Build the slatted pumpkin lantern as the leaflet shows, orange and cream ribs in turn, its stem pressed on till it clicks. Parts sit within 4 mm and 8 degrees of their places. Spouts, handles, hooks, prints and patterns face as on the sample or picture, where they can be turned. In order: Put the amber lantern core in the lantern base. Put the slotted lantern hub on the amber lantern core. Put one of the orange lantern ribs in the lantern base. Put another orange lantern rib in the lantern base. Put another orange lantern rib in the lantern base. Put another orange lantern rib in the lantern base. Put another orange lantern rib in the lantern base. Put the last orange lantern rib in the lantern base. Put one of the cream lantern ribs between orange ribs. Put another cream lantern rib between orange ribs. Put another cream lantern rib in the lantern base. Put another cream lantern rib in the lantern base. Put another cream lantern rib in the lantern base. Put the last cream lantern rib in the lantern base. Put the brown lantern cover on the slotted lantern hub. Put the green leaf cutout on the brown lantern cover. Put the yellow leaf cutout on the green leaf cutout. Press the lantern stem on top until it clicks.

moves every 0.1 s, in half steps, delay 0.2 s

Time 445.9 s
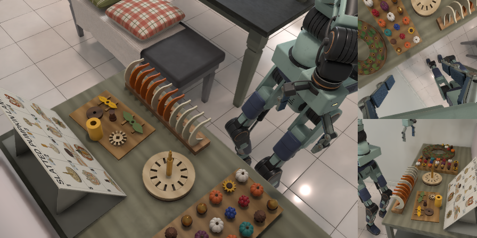C552 R584665377500600500456500590138e605565457

hold
B504498505
B515494519
B530489536
B544485551
B551483559
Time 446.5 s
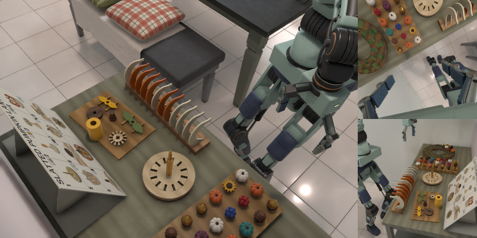C552 R584665375499600500453500588138e603565456

B552482561
B549483559
B541486549
B529490534
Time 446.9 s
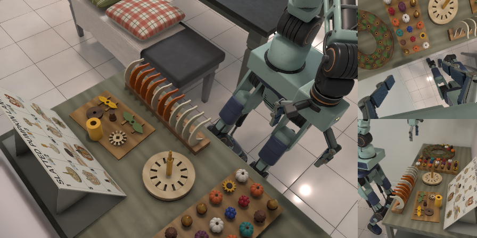C552 R580666364500600500438500578138e585565448

B514495517
hold
hold
hold
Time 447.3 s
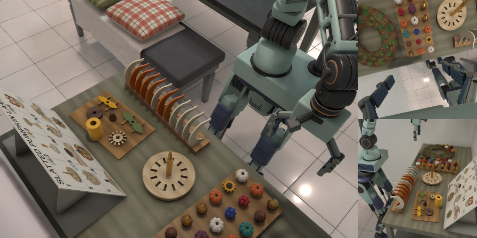C552 R579666358500600500431500572138e575565441

hold
hold
hold
R492482503500500500460
R479468508500500500460
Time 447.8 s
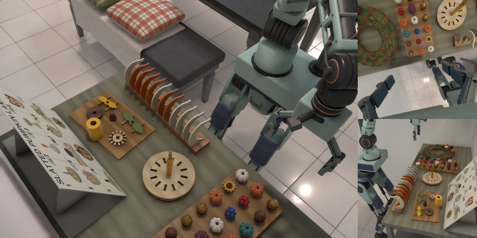C552 R580665359500600500431500573138e575565441

R448472520500500500460
R416488531500500500460
R398504538500500500460
R398514538500498500470
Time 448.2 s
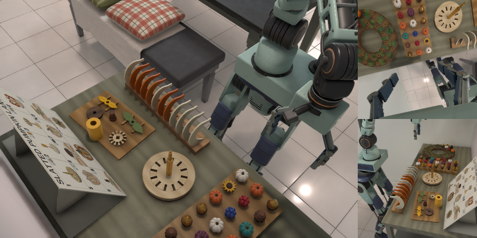C552 R575661360500600499431500572114e576564445

R400520538
R400524538
R400526538
R400526537
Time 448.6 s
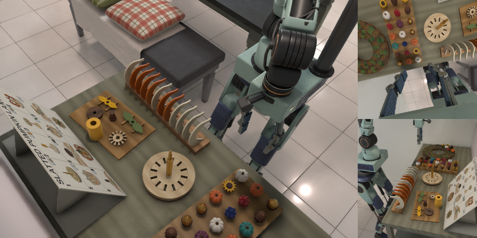C552 R552663368500600499430501572069e574564449

R400526538
R400526538
R400524537
R400526538501498503500
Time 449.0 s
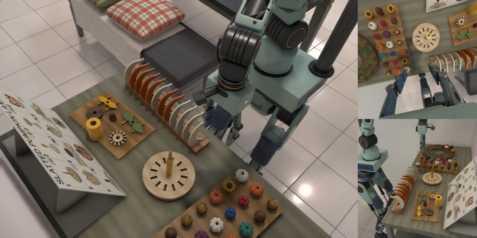C552 R530669377500600499430501572069e568565449

R398526538
R400526537e440524505
R400526537500500500500e439526506
R400526538e443528504
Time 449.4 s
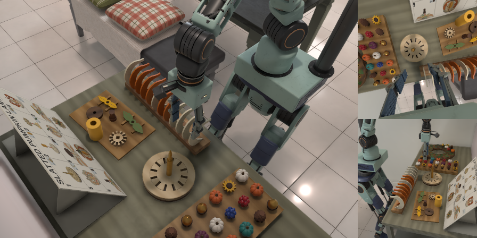C552 R507674385500600500430500571069e557569448

R400526538e443532504
R400526537499498502500
R398526538
R398526538
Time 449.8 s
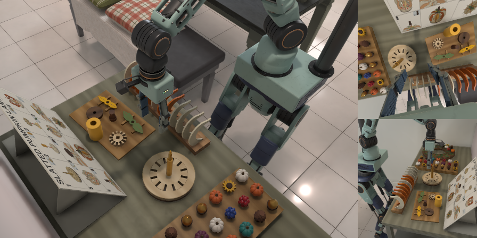C552 R485680393500600500430500571069e543575449

R400526537
R400528538
R402534538
R404540534
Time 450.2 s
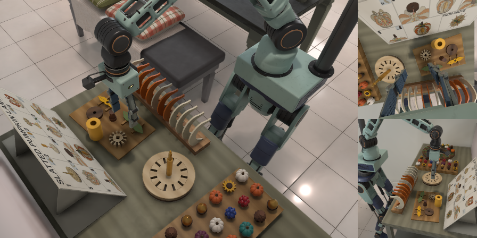C552 R463686401500600500429501570069e529586449

R414548532501498503500
R427552527
R456546514
R482534505
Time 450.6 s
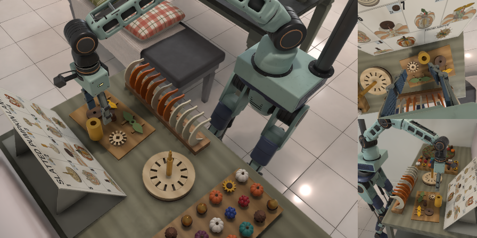C552 R442694408501600500429500570069e516601448

R497520501
R500510500499500502500
R500504500
hold
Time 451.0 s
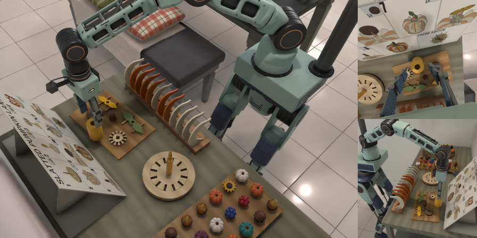C552 R436702410500600500428500570069e512608448

R501500498
hold
R501504498
R502516501
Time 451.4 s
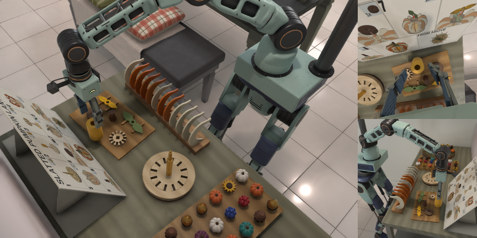C552 R436703410499600499428500570069e512608448

R504530502
R502538501
R500540500
R498530499
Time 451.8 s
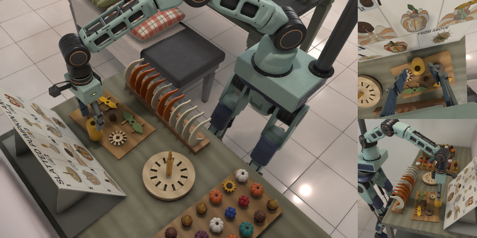C552 R436707411500600500428500570069e512609448

R500520500
R500510500
hold
hold
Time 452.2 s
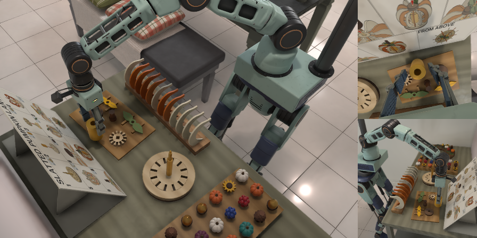C552 R436713410500600500428500570069e510612448

R500498500500500500460
R500498500500500500460
R500500500500500500460
R500500500500500500460
R500500500500500500460
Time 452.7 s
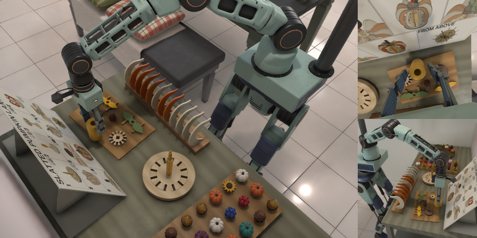C552 R436713410499600500428500570063e510612448

R500500500500500500490
R500500500500500500490
R500500500500500500490
hold
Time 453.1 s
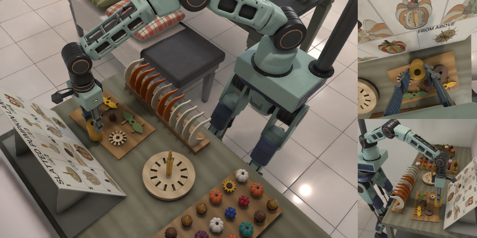C552 R436713411499600500428500570043e510612448

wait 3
R504478497
R512452494
R531430482
R552424470e539436503
R568428459e545434499
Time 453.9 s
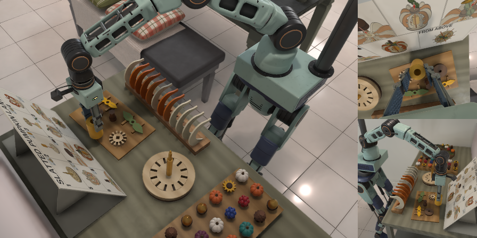C552 R437708410499600499428500570043e512609448

R577436455
R581444450
R581450450
R584454449
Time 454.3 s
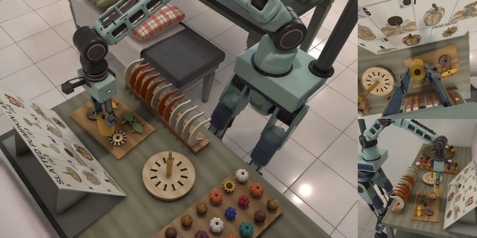C552 R451693402499600499428499570043e522594448

R586456450
R584456449
R586456446
R588460447
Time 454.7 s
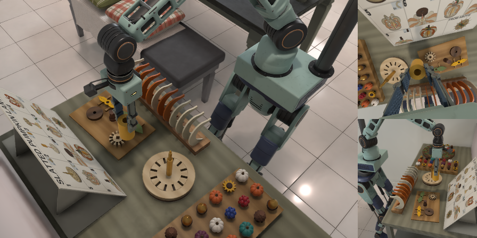C552 R470683391499600499428499570043e534583445

R586462450
R583468451
R573478455
R550496469
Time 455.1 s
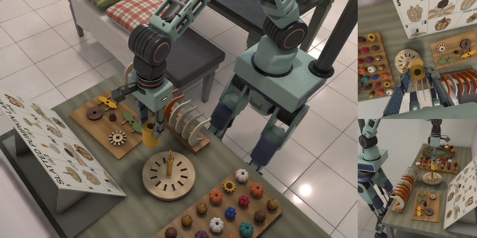C552 R489674380499600499428500570043e545576443

R526510483
R509514495e493504501
R500510500
hold
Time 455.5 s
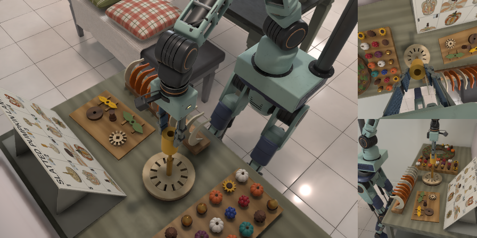C552 R501672373499600500428500570043e550574441

R500500500
hold
R500500500
hold
hold
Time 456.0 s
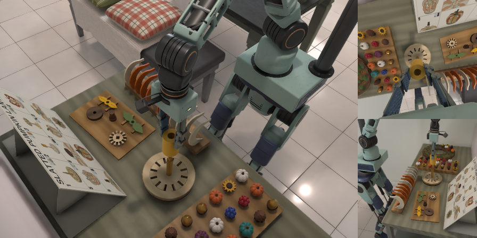C552 R501673373500600499428500570043e549574441

R500512500
R501528498
R501546498
R500556500
R500550500
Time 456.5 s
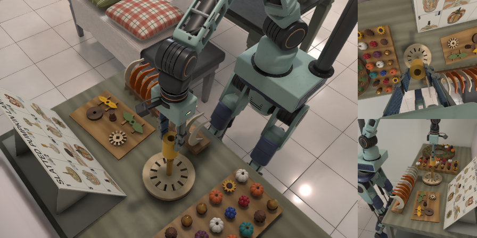C552 R501678373500600499428500570043e548575441

R500538500
R502544501
R500558500
R500570500
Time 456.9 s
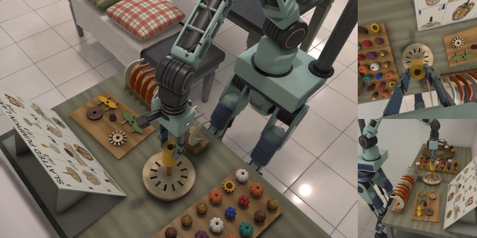C552 R501688373500600499428500570043e545578438

R500570500
R500556500
R500542500
R500526500
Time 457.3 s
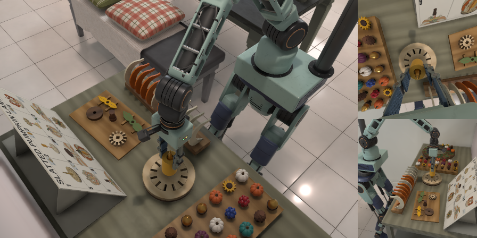C552 R501703373500600499428500570043e540582434

R500516500
R500506500
hold
hold
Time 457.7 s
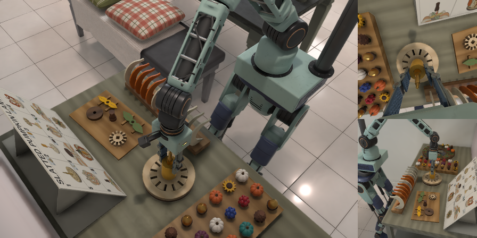C552 R501708373500600499428500570043e538585432

hold
hold
R500500500500500500526
hold
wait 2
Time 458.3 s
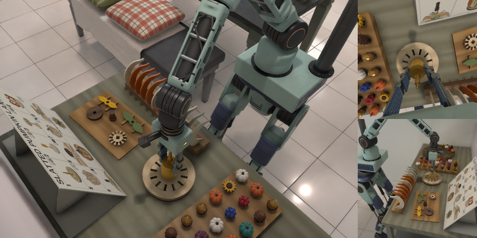C552 R501708373499600499428500570043e538585432

hold
hold
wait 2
R500476500500500500504
R497448501
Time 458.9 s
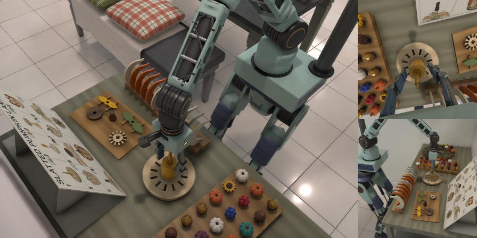C552 R501708373499600499428500570069e538585432

R490420506500502500500
R482406514500504500500
R465408527500506500500e513476537
R447428541501508498500
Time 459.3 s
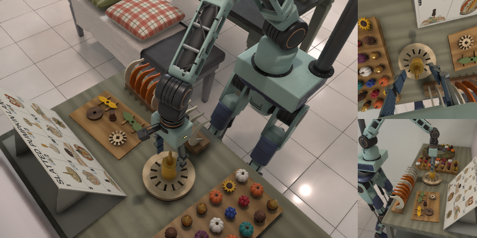C552 R500698373499600499429500570073e541581435

R428464554501512498500
R417498562500514500500
R418526565500514500500
R420542561500512500500
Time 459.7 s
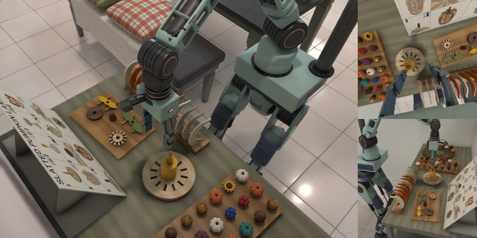C552 R489683382499600499433500575073e542578443

R421552560502512501500
R427560556502512501500
R433568552499512502500
R440576547499510502500
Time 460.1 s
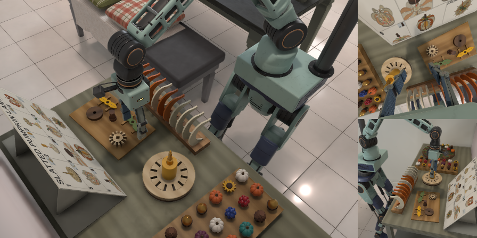C552 R471691395500600499441500581073e533584446

R453584538501508503500
R468584525502506501500
R483562512
R494540504
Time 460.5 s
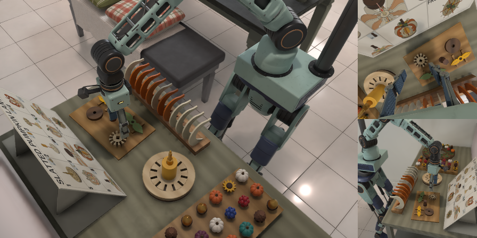C552 R458707405500600500447500585073e522594447

R500520500499500502500
R503510499
R500504500
hold
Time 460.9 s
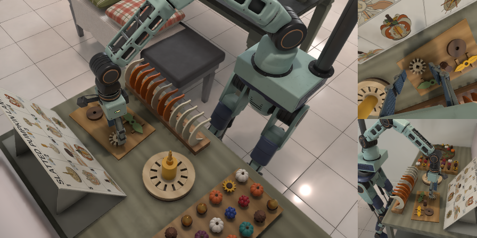C552 R456717407500600500448500586073e518599446

hold
hold
R499518502
R499536502
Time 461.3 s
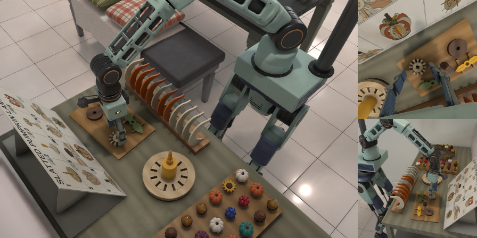C552 R456718407500600500449500586073e518600446

R499536502
R500524500e491512505
R500512500
hold
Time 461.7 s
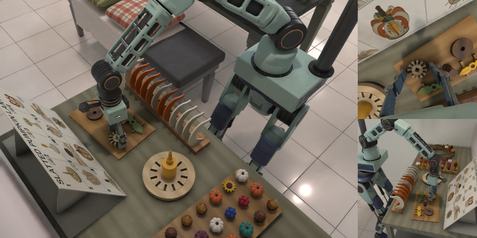C552 R455724407500600500448500586073e516602445

hold
R502500501500500500460
R500500500500500500460
R500500500500500500460
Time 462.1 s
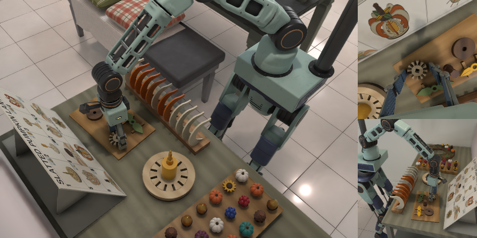C552 R455725407500600500449500586073e515603445

R500500500500500500460
R500500500500500500490
R500500500500500500490
R500500500500500500490
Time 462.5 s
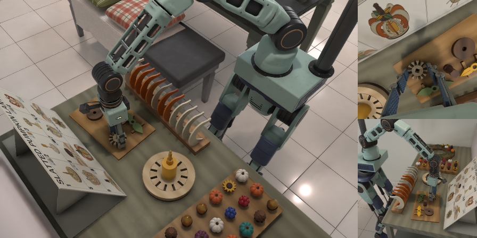C552 R455725407500600500449500586059e515603445

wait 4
R504478497500502500500
R510454494500504500500
R524432483500510500500
R540424468500520500500
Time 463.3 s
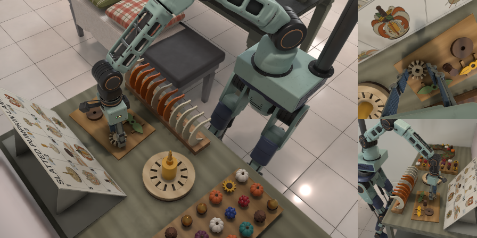C552 R456722407499600500449500586058e516602446

R554424457501526498500
R563428452501528498500
R566436450501530498500
R568442446501532498500
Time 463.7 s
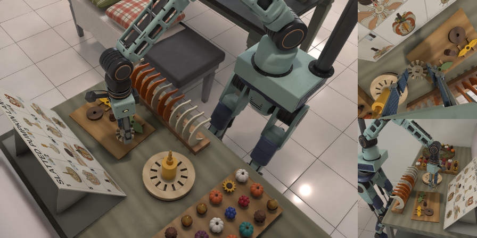C552 R466706399499600500464500593058e525591444

R571446445501534498500
R573448444500534500500
R573450444500534500500
R573452444499534497500
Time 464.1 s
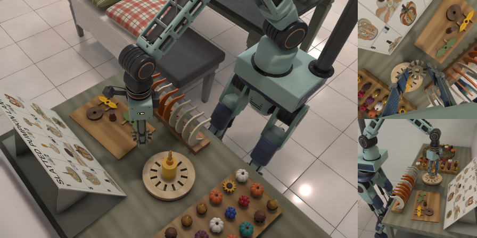C552 R481693388499600500488500599058e538582439

R568462446499534497500
R561474452500530500500
R540492468500518500500
R520508485499508497500
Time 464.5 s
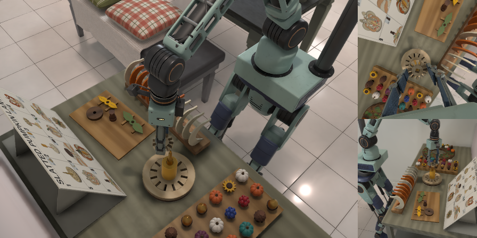C552 R497684376500600500513500599058e549576436

R504514495499504497500e491504500
R501510498e492504503
R500504500
hold
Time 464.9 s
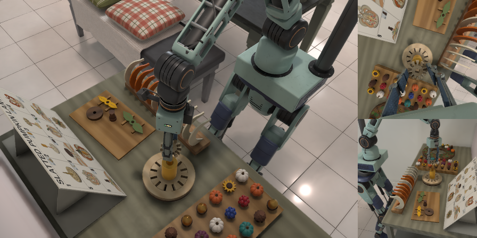C552 R501685373500600500520500598058e551576434

hold
R500510500
R500520500
R500526500
R498528499
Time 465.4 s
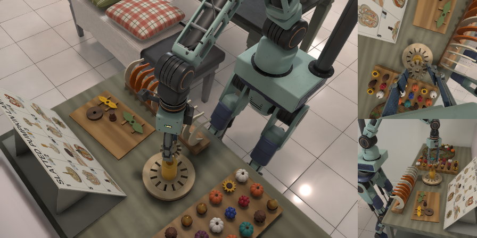C552 R501686373500600500520500598058e550576434

R500530500
R500530500
R500526500
R502524501
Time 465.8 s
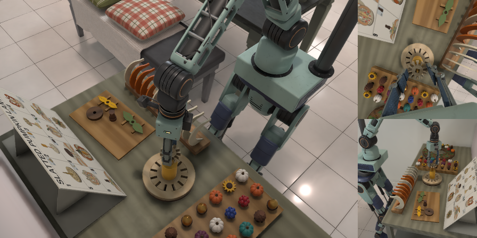C552 R501692373500600500520500598058e548578432

R500520500
R500512500
R500506500
hold
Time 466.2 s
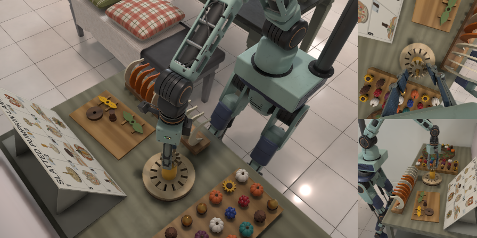C552 R501697373500600500520500598058e547580431

hold
R501502498500500500515
hold
hold
